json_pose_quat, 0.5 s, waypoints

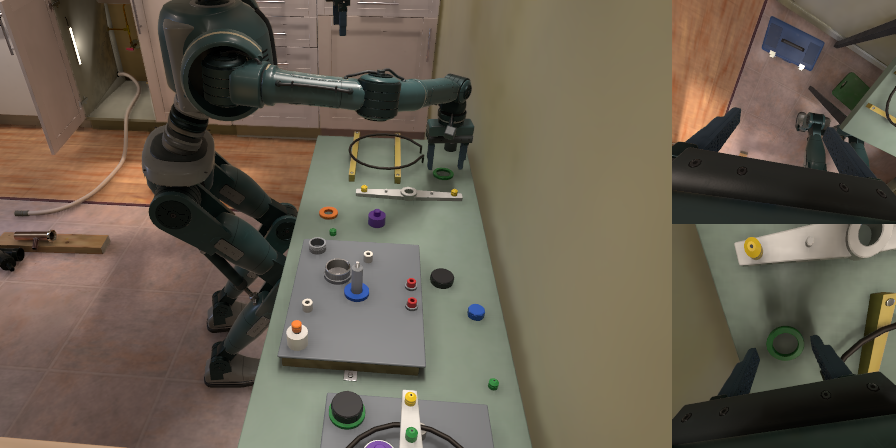R 583 -132 36, 0 0 -100, -99 14 0, 69. L 387 402 249, 0 0 -100, 0 -100 0, 110. Base. Camera 109 -1303 741, 12 80 -59, 99 -15 0
{"right": {"position": [0.583, -0.132, 0.036], "rotation": [0.002, -0.657, 0.754, -0.001], "gripper": 0.069}, "left": {"position": [0.387, 0.402, 0.249], "rotation": [0.000, -1.000, -0.001, 0.000], "gripper": 0.110}, "base": [0.000, 0.000, 0.000]}

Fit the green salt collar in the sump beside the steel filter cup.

{"right": {"position": [0.583, -0.129, 0.028], "rotation": [0.003, -0.657, 0.754, -0.001]}}
